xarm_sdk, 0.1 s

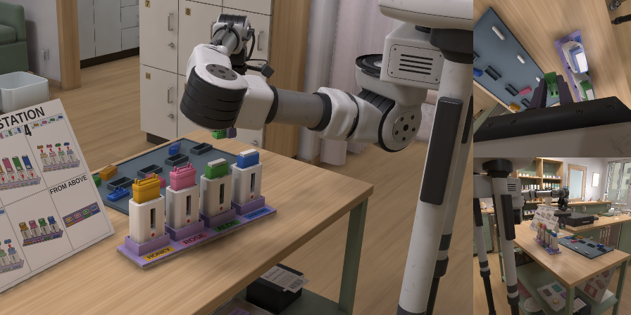R 592 -66 181, 1 0 -100, -84 55 -1, 21. Base. Camera 18 1185 702, 37 -84 -39, -91 -42 5
arm.set_servo_cartesian([592.0, -65.5, 181.4, -179.7, 0.3, -123.3])
arm.set_gripper_position(162)
base.move(0.0, 0.0, 0.0)

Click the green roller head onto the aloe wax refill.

arm.set_servo_cartesian([558.6, -28.6, 193.2, -180.1, 0.2, -115.8])
arm.set_gripper_position(0)
base.move(0.0, 0.1, 0.0)
